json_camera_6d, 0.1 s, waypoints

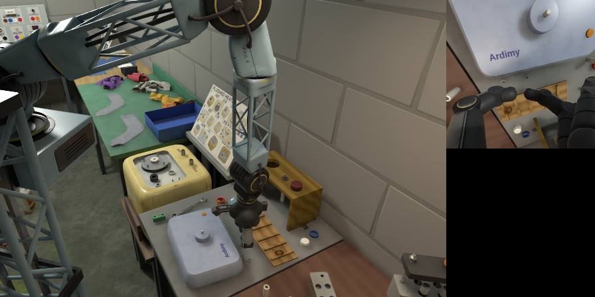R 65 281 1064, -2 76 64, -13 -64 76, 12, tips 0 -19 157, 30 123 159, 0 17 160, -30 118 163. Camera 878, 0 -85 -52
{"arm": {"position": [0.065, 0.281, 1.064], "rotation": [-0.992, 0.065, -0.110, -0.126, -0.641, 0.757], "gripper": 0.012, "thumb": [0.000, -0.019, 0.157], "index": [0.030, 0.123, 0.159], "middle": [0.000, 0.017, 0.160], "ring": [-0.030, 0.118, 0.163]}}

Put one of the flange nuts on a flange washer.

{"arm": {"position": [0.080, 0.307, 1.053], "rotation": [-0.993, 0.065, -0.103, -0.121, -0.640, 0.758], "gripper": 0.013, "thumb": [0.000, -0.020, 0.157], "index": [0.030, 0.125, 0.156], "middle": [0.000, 0.017, 0.160], "ring": [-0.030, 0.123, 0.158]}}
